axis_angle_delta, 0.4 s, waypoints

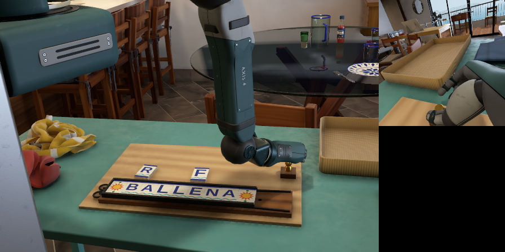R 642 -100 70, 70 40 -59, 49 -87 0, 20, tips 15 23 124, 15 71 126, 6 44 74. Base. Camera -256 -573 590, 68 62 -39, 65 -76 -7

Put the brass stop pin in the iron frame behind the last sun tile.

position: -0.1 0.0 -2.2; rotation: -0.26 0.54 0.80 0.1; gripper: 2.0; thumb: 0.0 -0.1 0.0; index: 0.0 0.0 0.0; middle: 0.0 -0.1 0.0
base: 0.0 0.0 0.0
